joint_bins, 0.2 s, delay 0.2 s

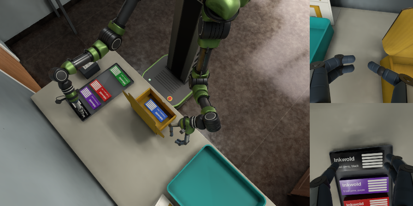R joints -4 49 57 38 -89 99, 772 -104 853, 17 -1 -98, -7 -100 0, 111, tips 0 -64 147, 12 66 148, -12 62 149. L joints 47 10 117 68 -114 62, 514 438 902, 72 -2 -69, -2 -100 1, 26, tips 0 22 130, 12 -21 130, -12 -22 130. Torso joints 498. Base. Camera 708 470 1943, -24 -22 -94, -72 70 2

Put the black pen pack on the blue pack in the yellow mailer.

128 128 128 128 128 128 212 128 131 128 128 125 128 128 125 128 128 128 128 128 128 128 54 128 128 128 128 128 128 128 128 128 128 128 128 128
